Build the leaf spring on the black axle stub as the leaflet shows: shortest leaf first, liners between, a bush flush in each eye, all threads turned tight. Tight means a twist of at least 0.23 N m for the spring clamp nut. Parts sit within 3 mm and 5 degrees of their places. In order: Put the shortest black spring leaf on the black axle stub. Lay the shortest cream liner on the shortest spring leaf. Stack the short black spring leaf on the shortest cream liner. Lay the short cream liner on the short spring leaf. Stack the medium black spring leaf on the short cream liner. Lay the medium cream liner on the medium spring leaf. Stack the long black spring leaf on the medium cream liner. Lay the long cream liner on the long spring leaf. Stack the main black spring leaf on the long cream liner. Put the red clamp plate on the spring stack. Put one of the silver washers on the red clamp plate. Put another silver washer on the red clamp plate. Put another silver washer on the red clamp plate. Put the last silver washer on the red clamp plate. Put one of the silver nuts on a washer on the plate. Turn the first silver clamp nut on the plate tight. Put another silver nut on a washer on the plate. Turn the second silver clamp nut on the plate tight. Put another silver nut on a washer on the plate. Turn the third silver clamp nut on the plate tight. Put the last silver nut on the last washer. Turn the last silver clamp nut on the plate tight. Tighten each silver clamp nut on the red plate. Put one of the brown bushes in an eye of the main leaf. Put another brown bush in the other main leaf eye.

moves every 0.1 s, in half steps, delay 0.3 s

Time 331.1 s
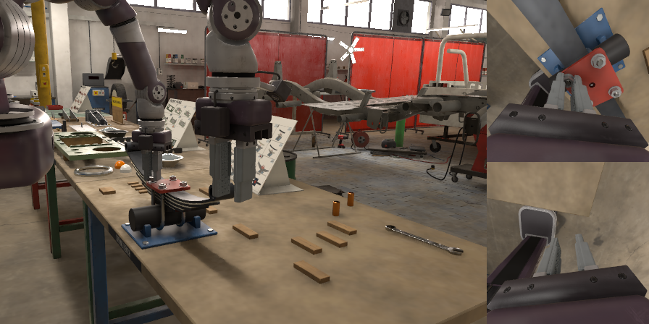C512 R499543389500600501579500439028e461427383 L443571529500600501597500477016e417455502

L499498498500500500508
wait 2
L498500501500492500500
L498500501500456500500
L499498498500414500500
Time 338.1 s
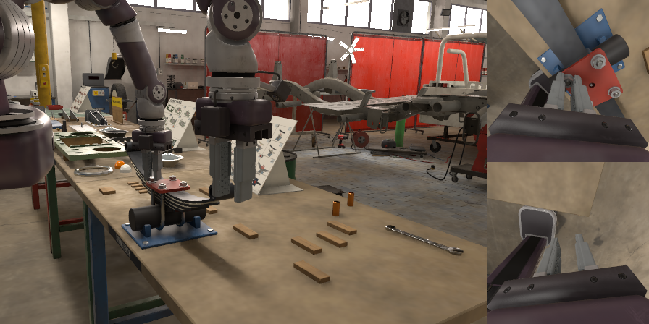C512 R499543389500600501579500439028e461427383 L443571529500600500597500477016e417455502

L499498498500500500508
hold
hold
L499500498500492500500
L499500498500456500500
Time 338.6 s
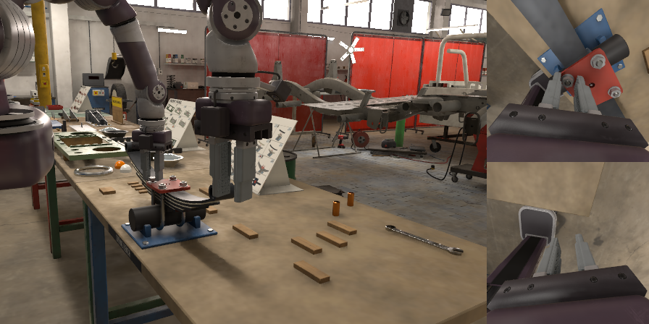C512 R499543389500600501579500439028e461427383 L443571529500600500597500477024e417455502

L499498498500414500500
L497498500502392499500
L497498500500388500500
L499498498500388500500
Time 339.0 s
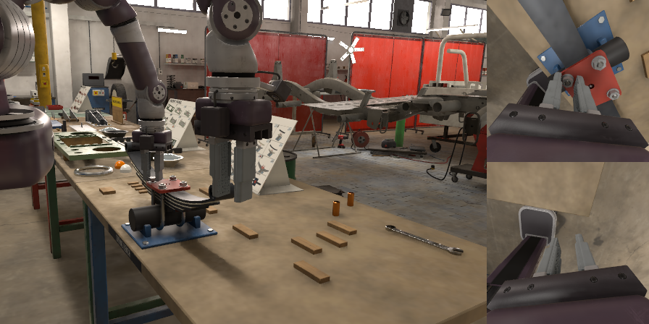C512 R499543389500600501579500439028e461427383 L443571529500600500599500489024e417455502

L499498498500388500500
L499498498500388500500
L499498498500388500500
L499498498500388500500
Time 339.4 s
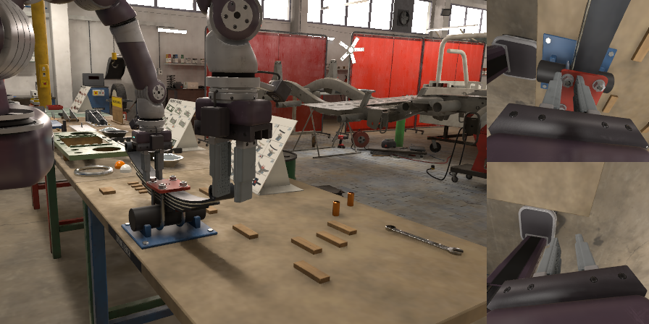C512 R499543389500600501579500439028e461427383 L443571529501600501571499570024e417455502

L499498498500388500500
L497498500500388500500
L497500500500388500500
L499500498500388500500
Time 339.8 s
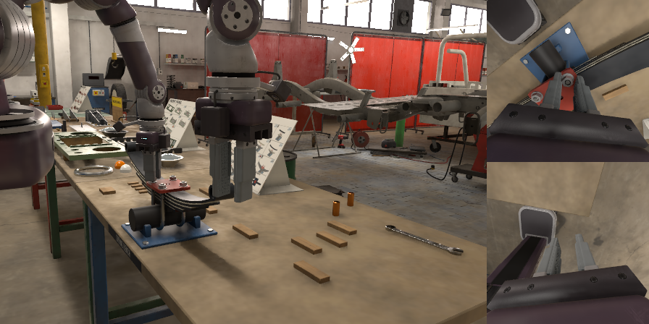C512 R499543389500600501579500439028e461427383 L443571529501600501500499600024e417455502

L499498498500388500500
L499498498500390500500
L499498498500388500500
L499498498500388500500
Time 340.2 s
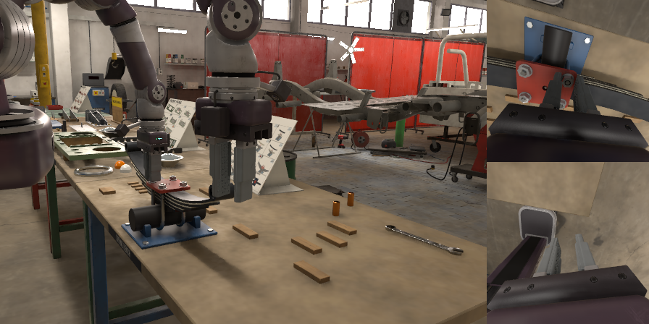C512 R499543389500600501579500439028e461427383 L443571529500600501427500569024e417455502

L497498500500388500500
L497498500500388500500
L499498498502388499500
L499498498502388499500
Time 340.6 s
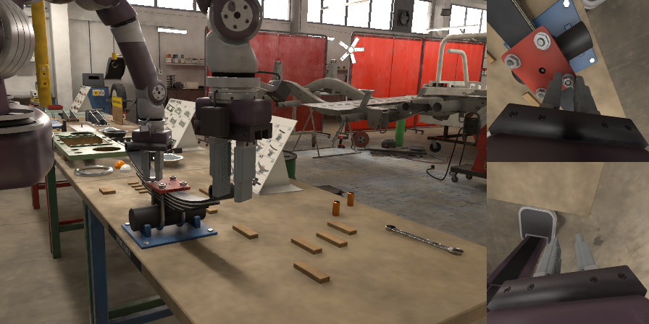C512 R499543389500600501579500439028e461427383 L443571529500600500400500505024e417455502

Re500498500 L499498498500388500500e496504495
L500498500500388500500
L499498498500388500500
L499498498500388500500
